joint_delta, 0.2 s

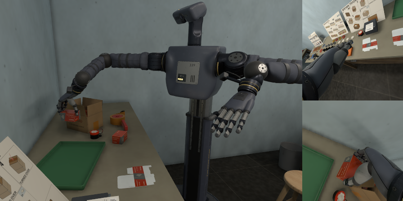R joints 93 73 -106 101 52 -89 95, 486 -515 985, -15 -7 -99, 41 -91 0, 78, tips 16 1 125, 21 94 126, 4 94 125, -13 94 121, -28 91 108. L joints 46 86 -44 134 64 -61 41, 440 301 1062, 5 -1 -100, -98 21 -5, 29, tips 56 -104 74, 27 -144 97, 5 -153 102, -17 -145 97, -40 -124 84. Torso joints 751. Base. Camera 1092 430 1320, -80 -54 -25, -56 83 1

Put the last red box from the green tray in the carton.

R542574535533519423474485t500520500i500489501m500493500r501497500l500501500 L500500500500499500500501t500500500m500500500r500500500l500500501 B500500500
